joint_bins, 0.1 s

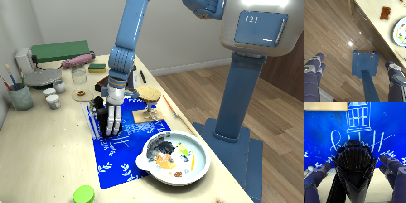R joints 125 23 88 -48 -27 -22, 606 -415 54, 18 -20 -96, 74 68 0, 105, tips 0 -61 145, 12 60 147, -12 61 147. L joints 160 0 87 0 -71 90, 547 225 362, 0 0 -100, 0 -100 0, 126, tips 0 75 145, 12 -74 147, -12 -74 147. Torso joints 669. Camera 1050 -40 521, -75 -35 -56, -42 91 1

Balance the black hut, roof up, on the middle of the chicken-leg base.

126 128 126 129 129 127 208 128 128 128 128 127 128 128 128 128 128 128 128 128 128 128 255 128 128 128 128 128 128 128 128 128 128
